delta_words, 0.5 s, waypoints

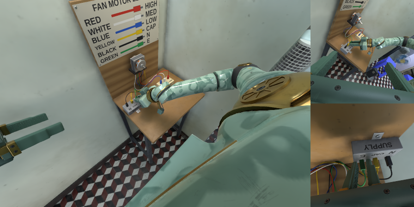R -91 508 415, -62 67 40, -54 0 -84, 19. L -268 272 145, 57 38 73, 81 -38 -44, 110. Base. Camera 557, 0 80 60, 100 0 0

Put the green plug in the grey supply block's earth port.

R right 41 up 23 near 26 tipnear 1 cw 3 L right 0 B500500500
